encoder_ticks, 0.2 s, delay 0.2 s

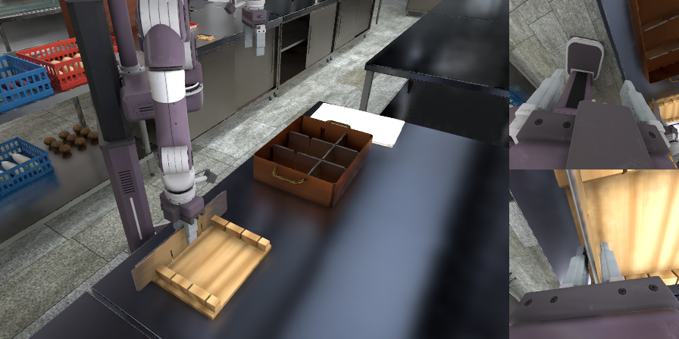R joints 104 39 34 91 -1 15 42, -32 -549 53, -1 0 -100, 57 -82 0, 23. L joints -41 24 -11 112 0 55 41, 344 -60 337, 0 0 -100, 0 -100 0, 94. Torso joints 772. Base. Camera -114 -1187 685, 31 76 -57, 93 -38 1
3233,2497,2437,3083,2033,2217,2530,23,1582,2324,1918,3324,2048,2673,2514,94,772,0,0,2048

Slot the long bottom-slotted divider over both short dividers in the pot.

3235,2499,2436,3081,2033,2220,2529,0,1582,2324,1918,3323,2048,2673,2514,94,772,0,0,2048
